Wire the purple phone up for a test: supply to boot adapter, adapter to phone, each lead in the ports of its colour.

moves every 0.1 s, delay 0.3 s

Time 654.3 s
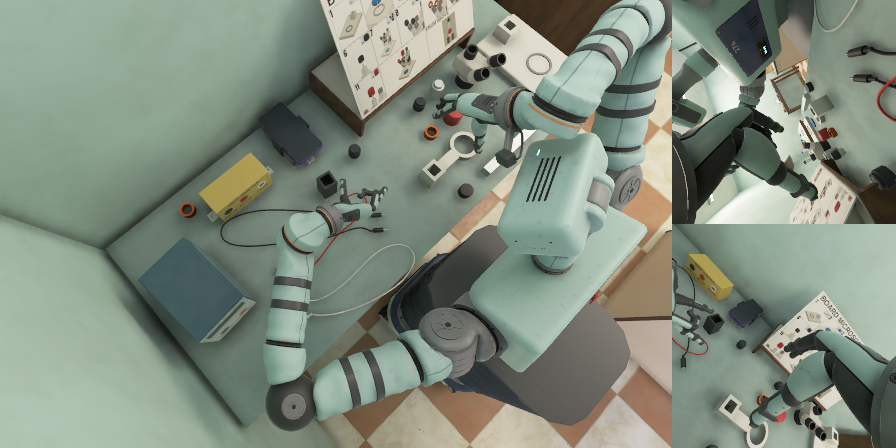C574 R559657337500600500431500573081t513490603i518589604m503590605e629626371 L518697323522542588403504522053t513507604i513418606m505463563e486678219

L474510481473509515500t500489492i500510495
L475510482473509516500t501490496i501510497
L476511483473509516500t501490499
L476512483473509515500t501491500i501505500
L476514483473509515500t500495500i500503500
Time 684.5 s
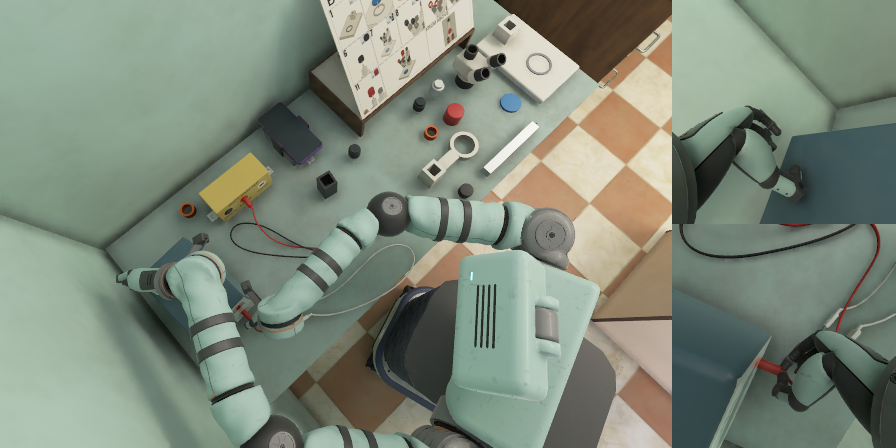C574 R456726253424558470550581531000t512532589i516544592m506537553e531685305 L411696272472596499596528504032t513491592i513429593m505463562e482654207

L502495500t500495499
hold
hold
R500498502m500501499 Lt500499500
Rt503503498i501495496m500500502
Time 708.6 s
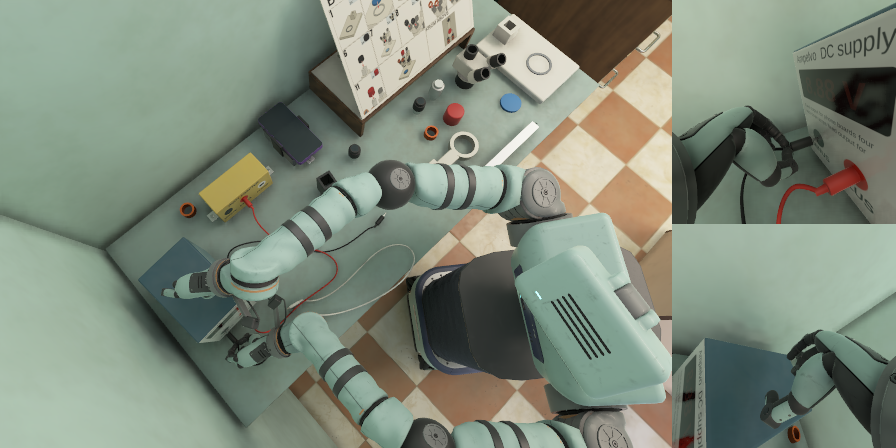C574 R436689266471596499404471495033t513508592i513571593m505536563e530664313 L449725241443580520562526574000t514469591i516455592m506463557e542670203

R503514500 L502501502
R503510500 L501501502m500499498
R502506500 L499499503
L498499503
L497500503
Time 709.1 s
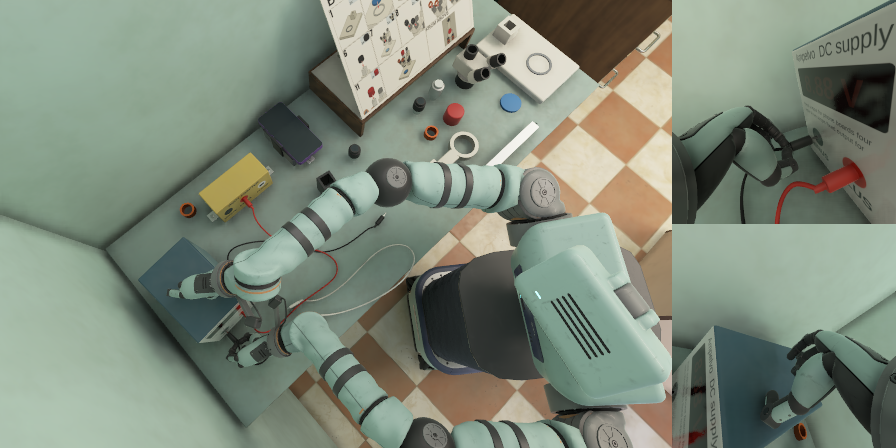C574 R436695266471596499404471496033t513508592i513571593m505536563e529667316 L449725241443580520562526574000t515468590i516456592m506463554e541670204

R500504500t501496501 L497500503
Rt501495501 L498499504
Rt502494501 L498498504
Rt502493501 L498498503
Rt502491501 L498498504
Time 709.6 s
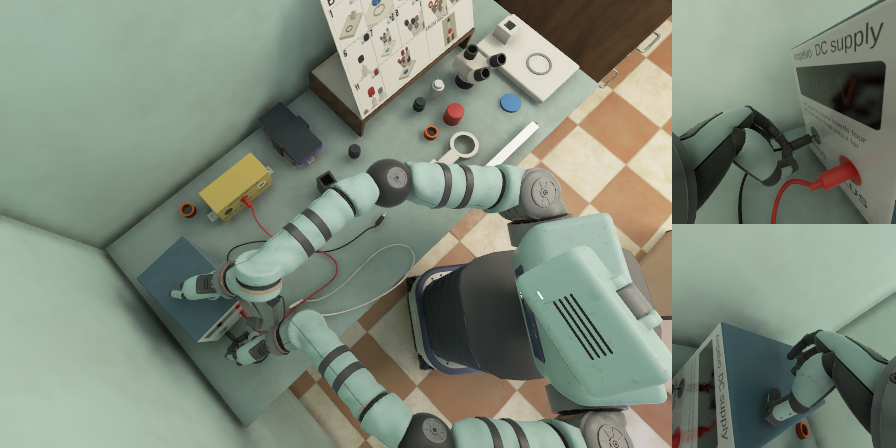C574 R436696266472596499404472495029t512512591i513571593m505536563e529667315 L448726242443580520562526574000t515468590i516456592m506462553e541672205

R502503500t503489501 L498498504
Rt503488501 L498498504
Rt503487501 L498498505
Rt504487500
Rt504487500
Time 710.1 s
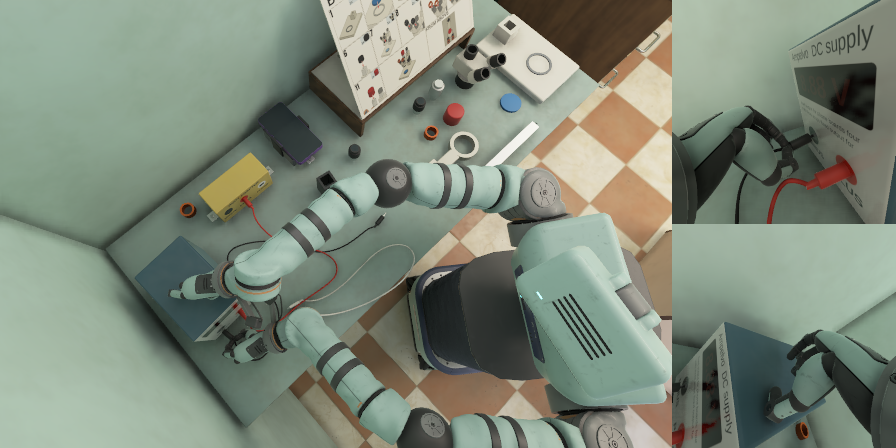C574 R436696266472596499404472495028t511513592i513571593m505536563e529667315 L447726243443580520562526574000t515468590i516456592m506462553e541673207

R502499499t504487499 L501499502
R502494499t505488499 L502499501
R502489499
R502487500t502497499
R503490500t498506500 L503497500
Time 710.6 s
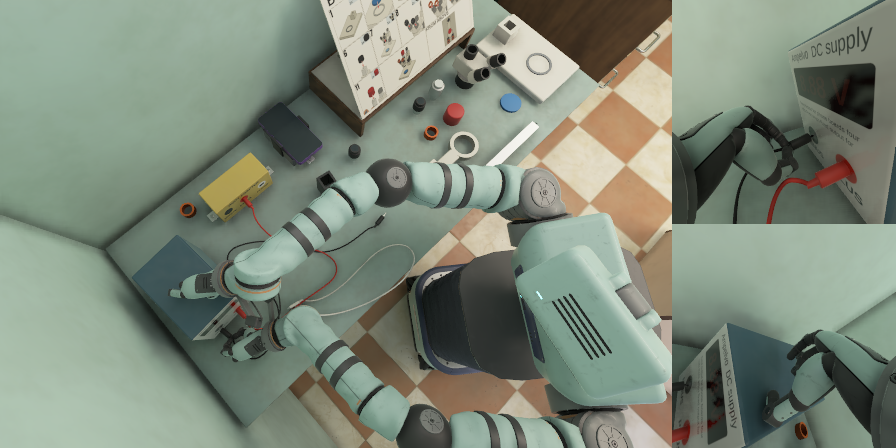C574 R436696267472596499404472495034t512507593i513571593m505536563e529667315 L446726244443580520562526574000t515468590i516455592m506462553e541674208

Rt497508500 Lt501493496i502508495
Rt497507500 Lt500494497
Lt500493496
Rt499502500 Lt500492495i502509494
R502501501
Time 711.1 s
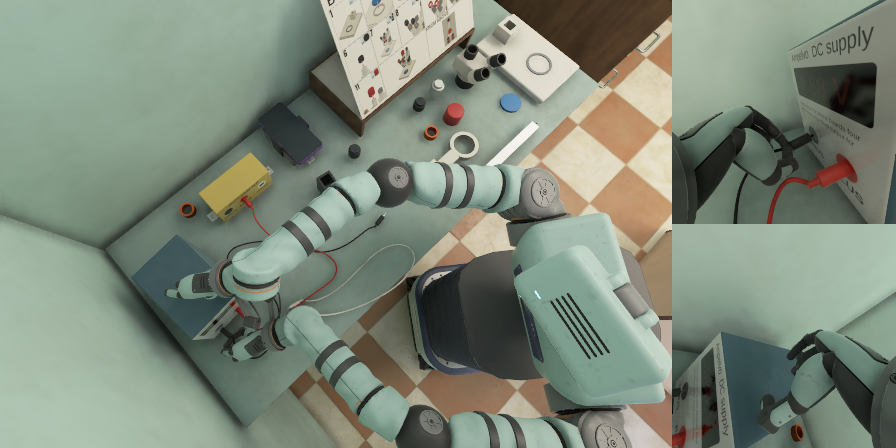C574 R436692266472596499404472495037t514504592i513571593m505536563e529665315 L446726244443580520562526574000t515468590i516455592m506462553e541673208

R502505501 L501498498
R503508500 L500499498
R503508500 L500498497t501493496i502508495
R502507500 L500498498t500496498i501506497
R502506500 Li501505497
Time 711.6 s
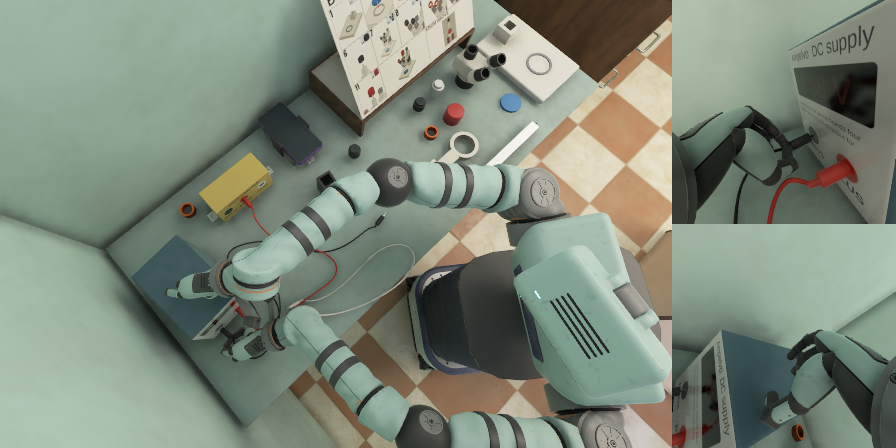C574 R436693266471596499404471495033t513508592i513571593m505536563e529666315 L446726244443580520562526574000t515468590i516455592m506462553e541673208

R502505500 L501499500m500501501
Lt500496498
R500501500
R500495500t501496501 L502499498
R501490500t501496501
